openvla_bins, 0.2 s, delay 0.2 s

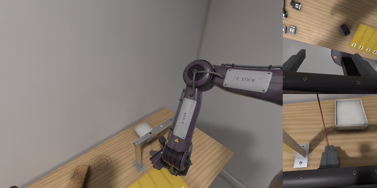R 57 311 669, -44 22 87, 80 -36 49, 0. L -204 264 208, 4 84 55, 68 -43 60, 110. Base. Camera 671, -4 -84 -55

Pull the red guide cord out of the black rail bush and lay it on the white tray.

127 124 126 128 128 128 0 128 128 128 128 128 128 255 128 128 128
